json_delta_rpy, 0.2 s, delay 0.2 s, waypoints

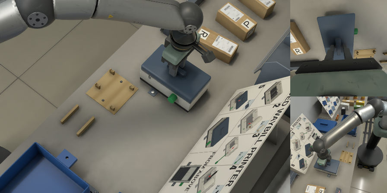R 580 -441 95, -1 0 -100, -100 0 1, 28. Base. Camera -92 -783 1245, 41 27 -87, 62 -78 5

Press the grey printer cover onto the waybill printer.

{"arm": {"position": {"x": -8.2, "y": 6.6, "z": 43.0}, "rotation": {"roll": -0.4, "pitch": -0.4, "yaw": 0.0}, "grip": 0.62}, "base": {"forward": -0.3, "left": 0.0, "turn_left": 0.0}}
